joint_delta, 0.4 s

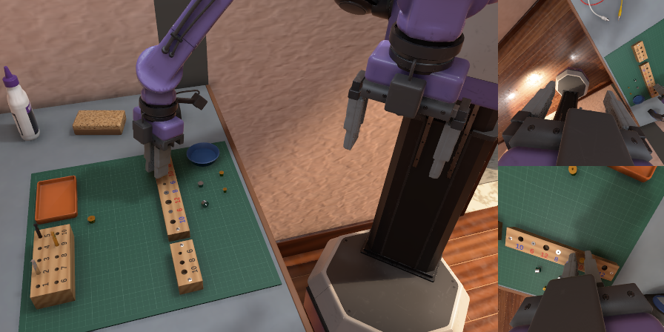R joints 132 7 -32 99 52 -37 -37, 488 -480 47, 17 -4 -99, -25 -97 0, 17. L joints 136 -14 39 48 16 -108 73, 547 -44 318, 0 0 -100, 0 -100 0, 94. Torso joints 761. Camera 1012 8 675, -66 -35 -67, -48 88 1

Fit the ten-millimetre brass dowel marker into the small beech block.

R495503504498501507497500 L499500500499500499500500
